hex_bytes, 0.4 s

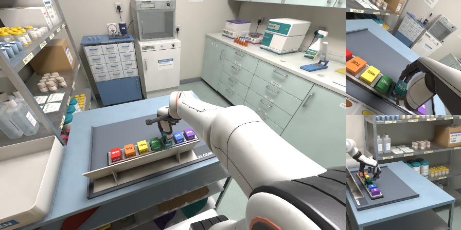R -34 541 516, 0 100 0, -34 0 94, 47, tips 21 32 176, 34 100 178, 9 100 178, -14 60 79, -31 59 72. Base. Camera 632, 0 64 77, 100 0 0

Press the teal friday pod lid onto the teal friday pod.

7DB7F184780A7F87DFC2D800800800800800800800800800800800800800800800800800800
